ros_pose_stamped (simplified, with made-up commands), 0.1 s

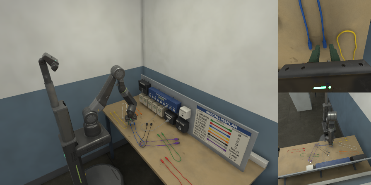R 432 -31 29, 12 36 -93, -94 34 1, 27. Base. Camera -244 -1195 1053, 50 74 -45, 82 -57 -3
pose: {position: {x: 0.4320, y: -0.0307, z: 0.0289}, orientation: {x: -0.562, y: 0.804, z: 0.113, w: 0.156}}
gripper: {position: 0.0268}
base: {forward: 0.0000, left: 0.0000, turn_left: 0.000}

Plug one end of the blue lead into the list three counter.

pose: {position: {x: 0.4317, y: -0.0306, z: 0.0172}, orientation: {x: -0.562, y: 0.804, z: 0.112, w: 0.157}}
base: {forward: -0.0001, left: 0.0000, turn_left: 0.000}
